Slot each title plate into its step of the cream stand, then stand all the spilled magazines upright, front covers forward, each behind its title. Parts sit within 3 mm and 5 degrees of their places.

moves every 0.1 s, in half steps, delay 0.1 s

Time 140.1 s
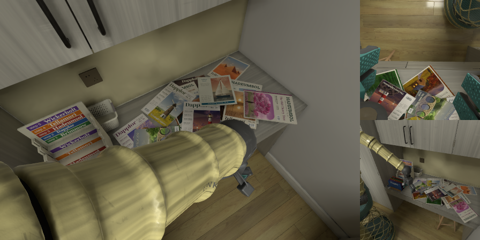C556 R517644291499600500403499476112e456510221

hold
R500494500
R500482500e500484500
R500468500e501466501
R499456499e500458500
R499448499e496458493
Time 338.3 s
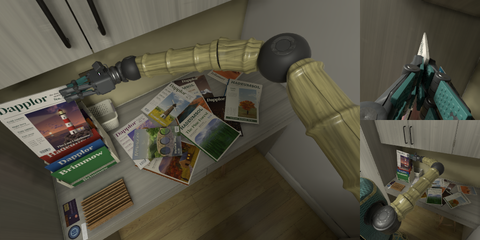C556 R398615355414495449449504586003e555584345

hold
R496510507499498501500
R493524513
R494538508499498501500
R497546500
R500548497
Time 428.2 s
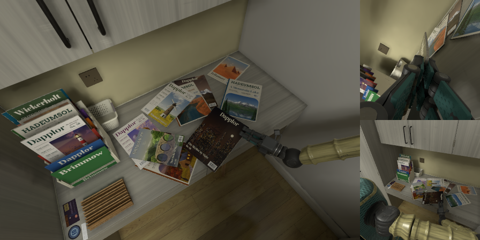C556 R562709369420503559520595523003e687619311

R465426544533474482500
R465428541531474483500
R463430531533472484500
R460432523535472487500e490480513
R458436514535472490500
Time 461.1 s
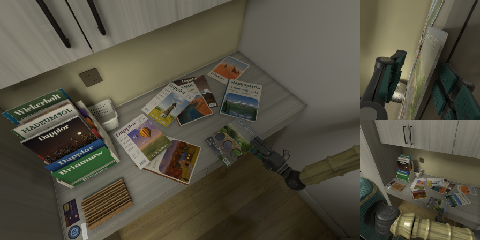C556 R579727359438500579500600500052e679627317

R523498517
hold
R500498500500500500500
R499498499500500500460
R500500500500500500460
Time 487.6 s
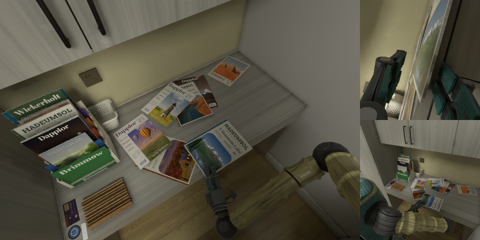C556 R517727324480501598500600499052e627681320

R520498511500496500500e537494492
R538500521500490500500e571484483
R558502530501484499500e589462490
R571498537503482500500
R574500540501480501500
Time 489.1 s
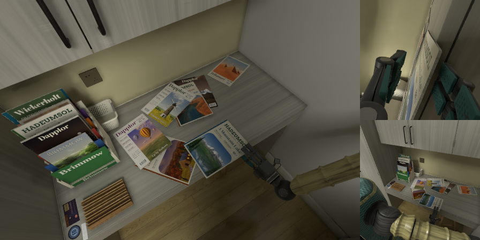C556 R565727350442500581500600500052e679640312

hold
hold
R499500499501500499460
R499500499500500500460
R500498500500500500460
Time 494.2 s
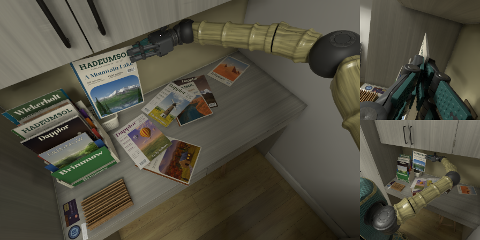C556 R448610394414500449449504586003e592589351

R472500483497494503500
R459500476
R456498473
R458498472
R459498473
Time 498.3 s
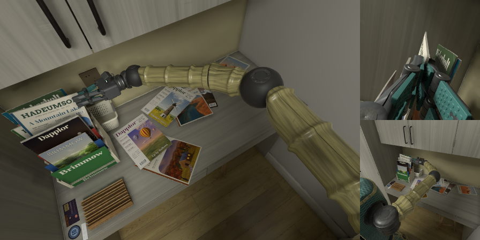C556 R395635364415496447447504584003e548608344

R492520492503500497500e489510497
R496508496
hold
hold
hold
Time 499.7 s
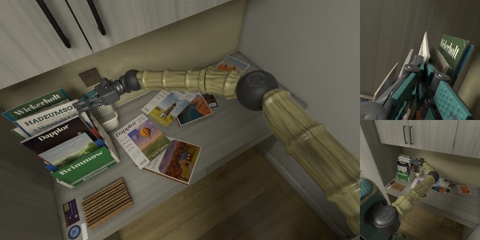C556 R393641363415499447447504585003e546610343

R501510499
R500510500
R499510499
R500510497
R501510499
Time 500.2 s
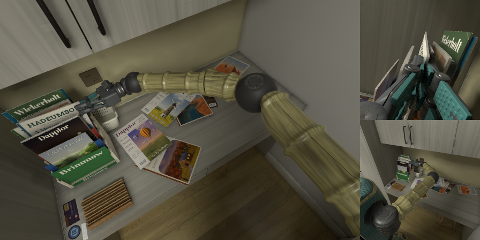C556 R393644362415499447447504585003e546612343

R500498500
hold
hold
hold
hold
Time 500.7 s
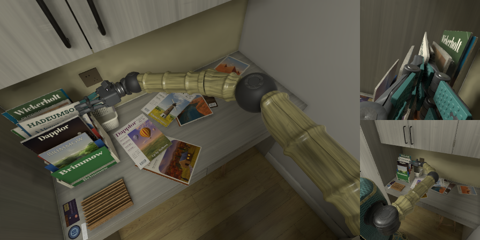C556 R393644363415499447447504585003e546611343

hold
R500500500500500500515
hold
hold
hold
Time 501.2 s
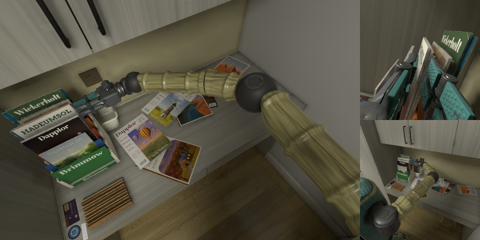C556 R393644363415499447447504585018e546611343

R507500504501500499500
R521500513503500494500
R540500523506500489537
R552500530510500484500
R558500535511500480500
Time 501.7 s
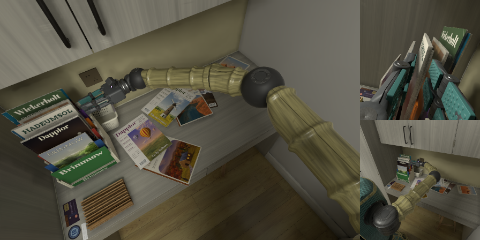C556 R399644366415506447447504585032e550608344

R555498535511500480500
R547500530510498484500
R534502520507498487500
R520502514
R508498506503500497500
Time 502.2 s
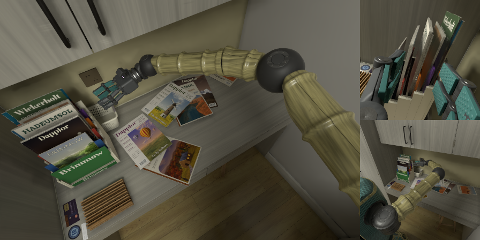C556 R411644374418522448448505585055e558595347

hold
hold
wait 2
R500500500
R499500499
hold
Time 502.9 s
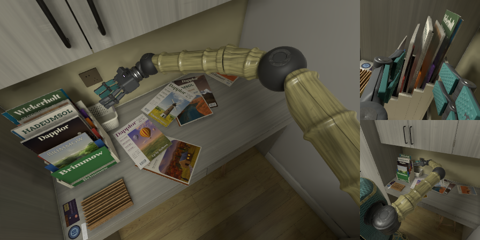C556 R412644375418523448448504585055e559594347

hold
R500500500
hold
R501500501500500500460
R516508510499506501460
R534516520497512503460
R558526533497520503460e581518518
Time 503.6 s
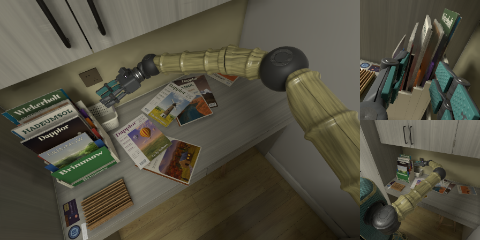C556 R414646376416523451450505587031e560595348

R576534545496528504481
R589542552494532506500
R595546555494534506500
R596552557492534503500
R595552558487534501500
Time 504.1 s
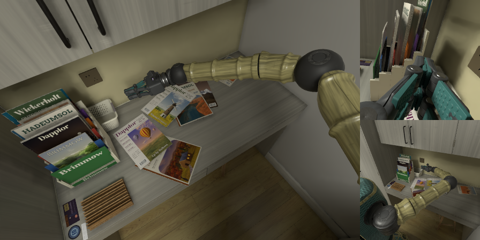C556 R439658391404517478479509597000e594604352

R593556559482534499500
R589560558475534497500e585542489
R582562557467532493500e562534492
R574564554462530490500
R558560547459526487500
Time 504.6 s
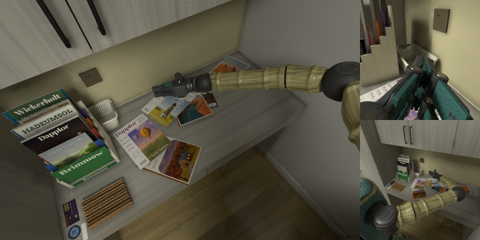C556 R461673406402519502508531595000e612613350

R544556541456520487500
R533552535455516486500
R527552530453514484500
R524546530453514484500
R523546528452514486500
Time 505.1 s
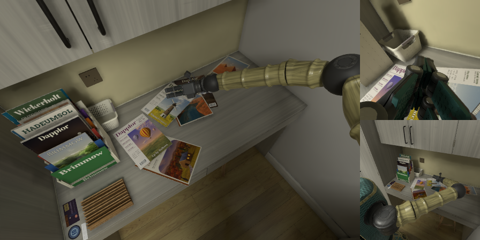C556 R472688416406533507528565570000e609607351

R523548528452512486500
R523550528453512484500
R523546528453514484500
R523548525453512484500
R520546523458512486500
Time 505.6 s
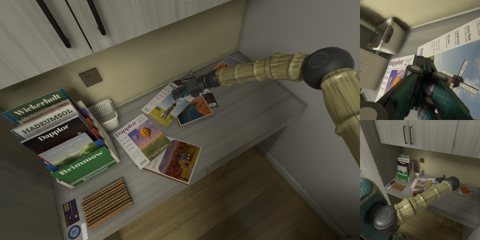C556 R479702424412547499544584531000e593601352

R517546520463510489500
R511550514475508492500
R506552508486504494500
R503546503492502497500
R501538501
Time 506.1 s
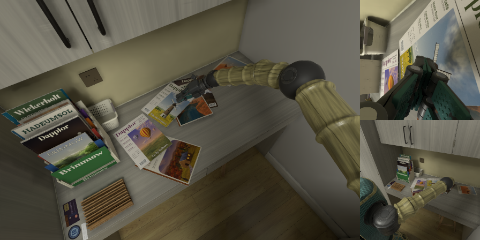C556 R482715429416553491553585506000e579610351

R500520500
hold
R500498500
hold
hold
R500502500
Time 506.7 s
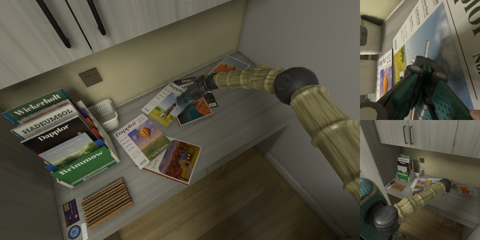C556 R482719429416553491553585505000e578615351

R500508500
R499510499
R499510499
R500512497
R500512497
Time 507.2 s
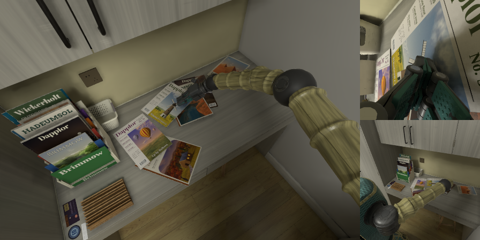C556 R482721429416553491553585505000e577617350

R500510500
R500500500
hold
hold
hold
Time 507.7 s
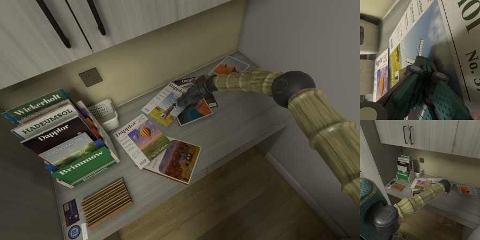C556 R483723429416553491553585505000e577618350

hold
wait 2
R499504501
R499508501
hold
R501506499
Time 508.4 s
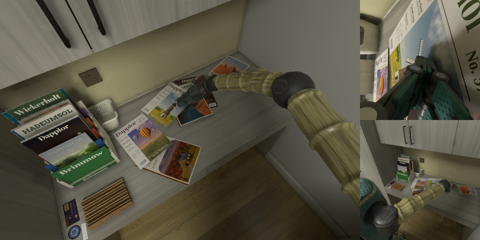C556 R483723429415553491552585505000e576619350

R514506489
R533506479
R545506472
R547506467
R547508467
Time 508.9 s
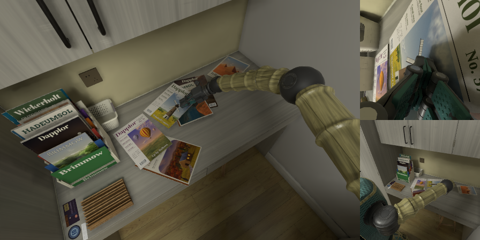C556 R488723425415552492552585505000e583614351

R547508467
R550506467
R550506467
R548506466
R548508466
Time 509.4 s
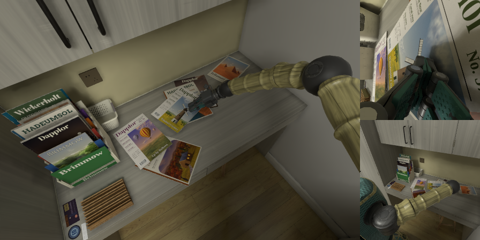C556 R500723417415552492552585505000e597607352

R548508466
R548506466
R547506467
R548506469
R550506467
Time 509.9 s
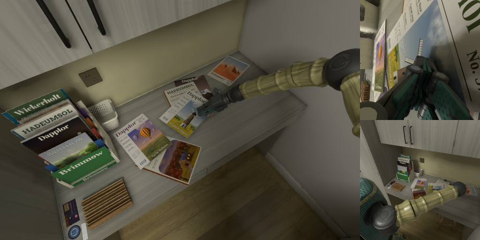C556 R513723409415552492552585505000e610602351

R548506466
R547504467
R545504469
R540504472
R533504476
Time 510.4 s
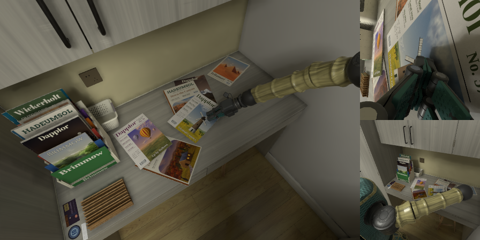C556 R525723401415553492552585505000e623599349

R520502486
hold
hold
hold
R499486499
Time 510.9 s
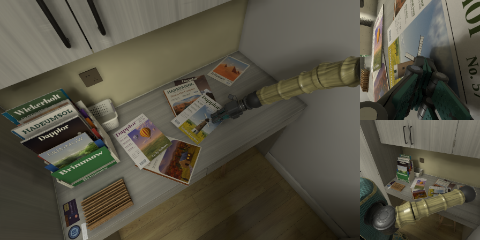C556 R530723398415553492552585505000e627597348

R493472499
R477470500
R463480497
R469502497
R482516499
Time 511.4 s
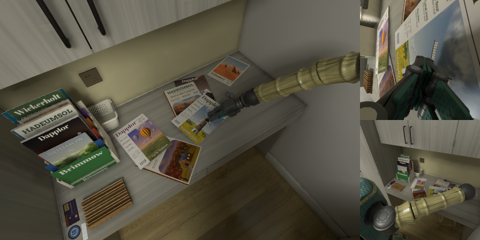C556 R525718398416553491553585505000e625593348

R494514500
R499504499
hold
R499498499
hold
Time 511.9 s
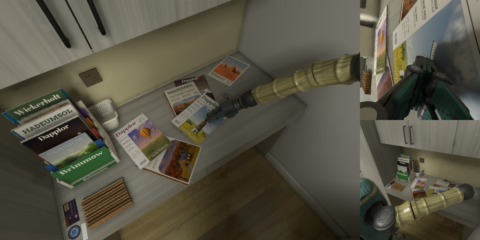C556 R523721398416553491553585505000e623596348

hold
R500502500
R499506499
R499510499
R500510500
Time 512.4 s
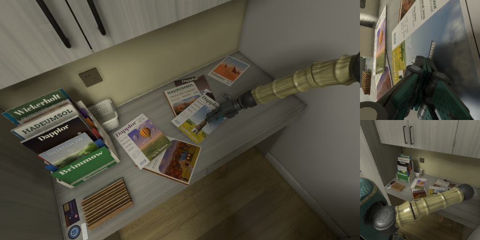C556 R523722398416553491553585505000e623596349

R500510500
R500512500
R500512500
R500498500
hold
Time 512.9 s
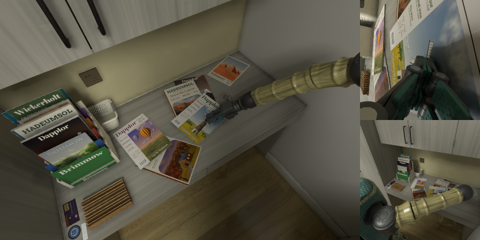C556 R523723398415552492552585505000e622598349

hold
hold
hold
hold
R500502497
R500506497
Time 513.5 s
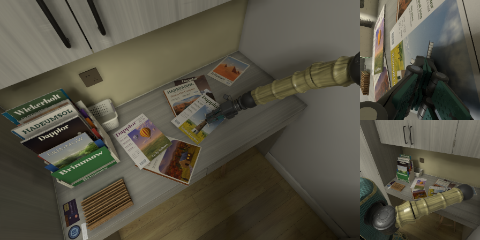C556 R523723398416553491553585505000e623598349

R500508497
hold
R507504493
R523504483
R537504472
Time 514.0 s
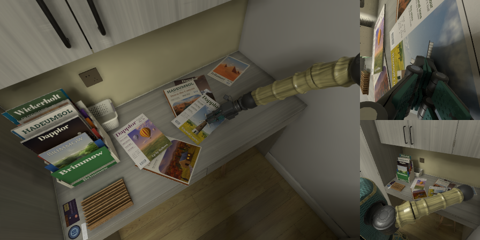C556 R524723397415553492552585505000e623598349

R544504467
R545504466
R545502466
R544502467
R544502467
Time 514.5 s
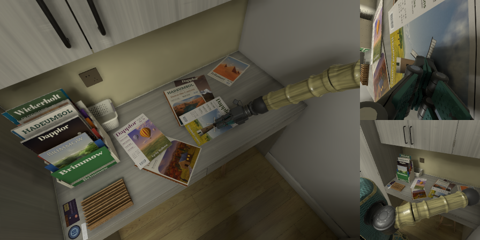C556 R536724389416553492553585505000e634596345

R542502466
R544502467
R544502467
R544504467
R544504467
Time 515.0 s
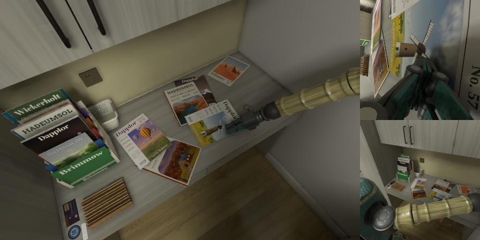C556 R548724380415553492552585505000e646594341

R544504467
R544504467
R545504466
R544504470
R537504475
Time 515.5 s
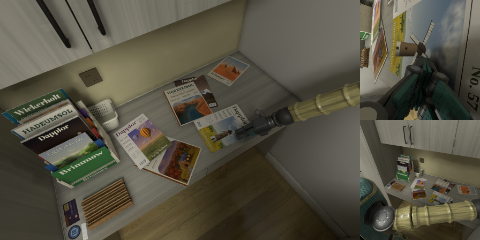C556 R560724371415552492552585505000e657592335

R524504482
R511504492
R503504497
hold
hold
R497486500
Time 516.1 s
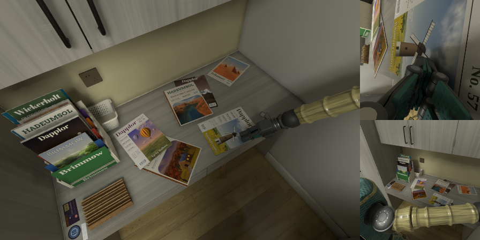C556 R565724368415552492552585505000e661592333

R490468504
R465462516
R448474524
R455500520
R475518511
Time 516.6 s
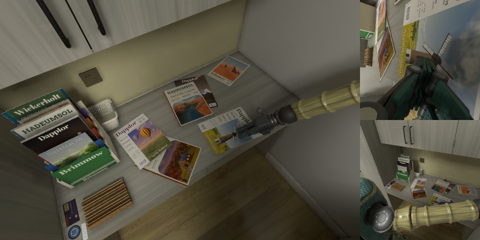C556 R558718371416553491553585505000e657587334

R490516504
hold
hold
hold
hold
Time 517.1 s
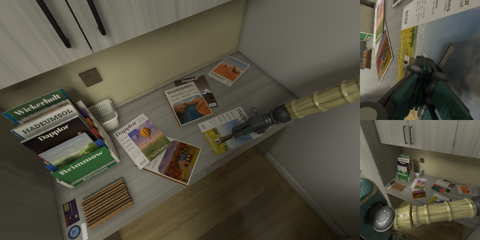C556 R555721373416553491553585505000e654589336

hold
R500504500
R499508499
R499510499
R500510500
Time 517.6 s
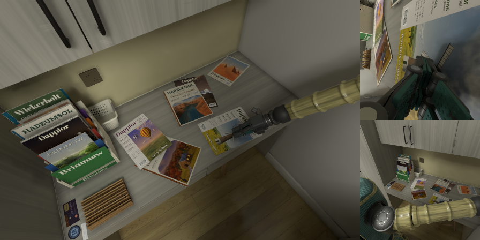C556 R555722373416553491553585505000e654590337

R500510500
R500510497
R500510497
R499510499
R499498499
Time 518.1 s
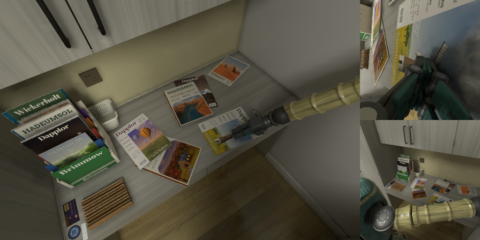C556 R555724373415553491552585505000e653592337

hold
hold
hold
hold
hold
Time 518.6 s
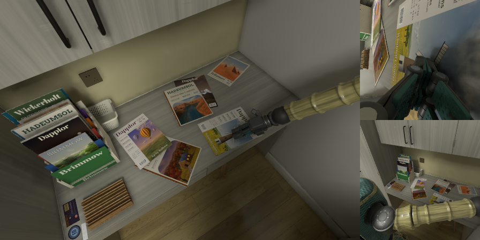C556 R555724373416553492553585505000e653592337

R500502500
R500508500
R500510500
hold
R501506493
R503506480
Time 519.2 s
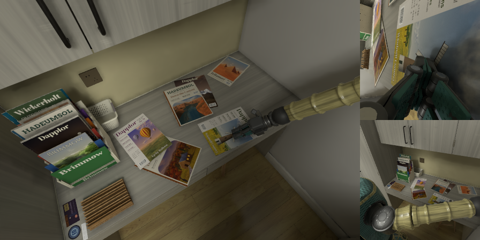C556 R555724373415552491552585505000e653592337

R507504467
R508504463
R507504465
R506504472
R504504482
